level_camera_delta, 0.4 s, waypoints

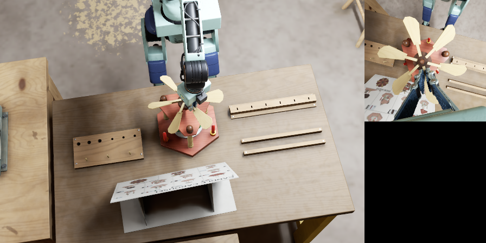R -28 1496 770, -6 99 12, 79 -2 62, 7. Base. Camera 1747, -4 90 43, 100 4 0

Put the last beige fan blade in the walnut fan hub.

R500498500500499500512
